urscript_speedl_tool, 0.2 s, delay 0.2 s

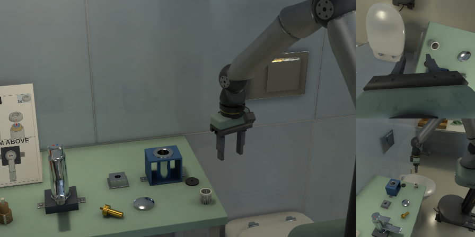R 144 759 1368, 0 100 0, -86 0 -51, 54. Camera 898, 0 43 90, 100 0 0

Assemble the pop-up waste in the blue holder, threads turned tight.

speedl(in_tool([-0.013, 0.135, 0.103, 0.01, 0.01, -0.18]), a=5)
rq_move(130)
